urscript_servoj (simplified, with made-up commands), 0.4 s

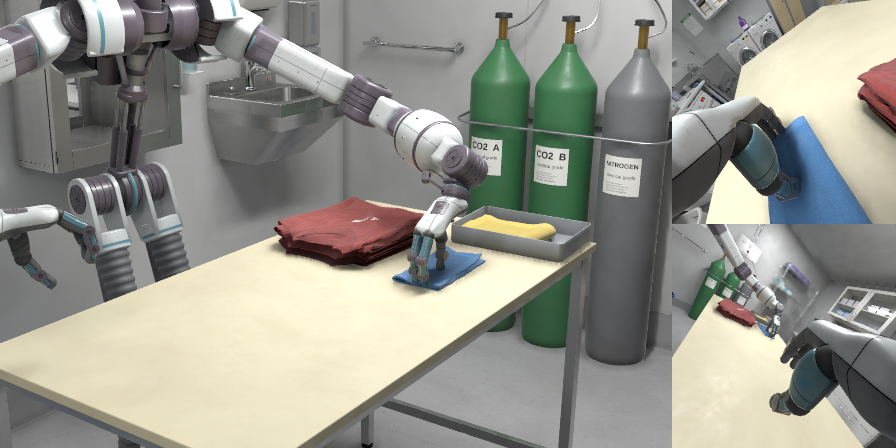R joints 45 77 -42 67 153 -79 -103, 576 -609 183, 18 46 -87, 30 81 50, 60, tips 21 18 153, 30 98 155, 6 98 155. L joints 74 31 -67 56 101 -63 -70, 820 173 26, 0 -2 -100, -17 99 -2, 86, tips 21 -5 152, 30 -111 152, 6 -111 153. Torso joints 530. Base. Camera 2035 -1505 764, -64 71 -29, 74 67 0
right: servoj([0.7771, 1.3463, -0.7404, 1.1718, 2.6718, -1.3714, -1.7906])
right: rq_move(127)
right: set_thumb([0.021, 0.018, 0.153])
right: set_index([0.030, 0.098, 0.155])
right: set_middle([0.006, 0.098, 0.155])
left: servoj([1.2936, 0.5384, -1.1634, 0.9834, 1.7560, -1.1030, -1.2170])
left: rq_move(72)
left: set_thumb([0.021, -0.005, 0.152])
left: set_index([0.030, -0.111, 0.152])
left: set_middle([0.006, -0.111, 0.153])
set_torso([0.530])
set_base([0.000, 0.000, 0.0000])

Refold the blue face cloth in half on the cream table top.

right: servoj([0.7784, 1.3449, -0.7406, 1.1702, 2.6705, -1.3723, -1.7898])
right: rq_move(126)
right: set_middle([0.006, 0.098, 0.154])
left: servoj([1.2913, 0.5349, -1.1622, 0.9757, 1.7566, -1.1023, -1.2233])
left: rq_move(151)
left: set_thumb([0.022, -0.029, 0.152])
left: set_index([0.030, -0.093, 0.154])
left: set_middle([0.006, -0.101, 0.154])
set_base([0.000, 0.000, 0.0001])
